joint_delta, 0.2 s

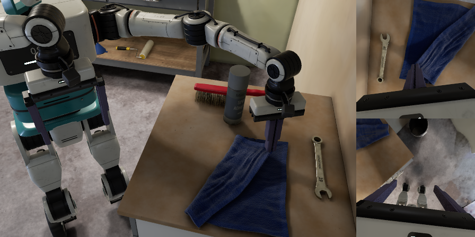R joints 121 5 -93 73 -61 98 -111, 440 19 1103, 0 0 -100, 0 -100 0, 128. L joints 102 41 -102 36 97 -89 -27, 608 496 963, 8 5 -100, -34 -94 -7, 3. Torso joints 326. Camera 1012 -12 1620, -65 34 -68, 46 89 0

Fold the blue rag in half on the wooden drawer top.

L513525468496513524554498
